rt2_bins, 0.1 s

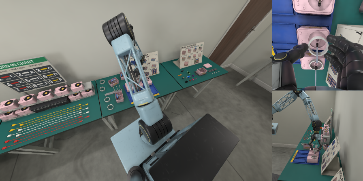R 622 -304 912, 0 1 -100, 97 -23 0, 57, tips 0 -39 175, 30 33 177, 0 41 178, -30 33 177. Camera 2 161 1699, 49 -34 -80, -57 -82 0

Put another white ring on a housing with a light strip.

0 128 128 124 128 128 128 185 128 128 128 128 128 128 128 128 128 128 128 128
